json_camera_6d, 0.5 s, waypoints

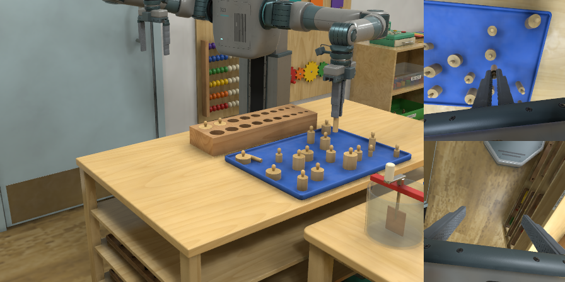R -236 -377 2179, 1 93 36, 76 22 -62, 128. L 411 -92 1735, 1 94 35, 67 -27 70, 11. Base. Camera 1432, -1 -94 -35
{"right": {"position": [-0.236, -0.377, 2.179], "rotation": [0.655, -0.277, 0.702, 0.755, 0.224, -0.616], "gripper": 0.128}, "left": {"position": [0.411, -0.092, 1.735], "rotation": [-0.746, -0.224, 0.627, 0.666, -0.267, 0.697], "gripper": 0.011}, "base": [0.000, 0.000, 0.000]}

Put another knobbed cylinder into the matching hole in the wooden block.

{"right": {"position": [-0.236, -0.377, 2.179], "rotation": [0.656, -0.276, 0.703, 0.755, 0.223, -0.617], "gripper": 0.128}, "left": {"position": [0.346, -0.185, 1.898], "rotation": [-0.746, -0.229, 0.625, 0.666, -0.272, 0.694], "gripper": 0.000}, "base": [0.000, 0.000, 0.000]}
